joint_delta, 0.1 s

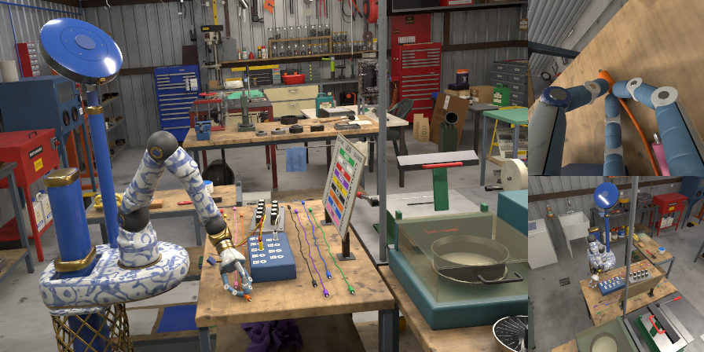R joints 45 31 29 137 -120 51 -27, 433 -271 914, 32 -68 -66, -29 60 -75, 6, tips 0 -18 147, 9 0 143, -7 -1 142. Torso joints 542. Base. Camera 471 -1662 1685, 3 96 -27, 100 -6 -7

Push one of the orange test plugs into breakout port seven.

R519481509504502469521501t500501499i483499491m515498491
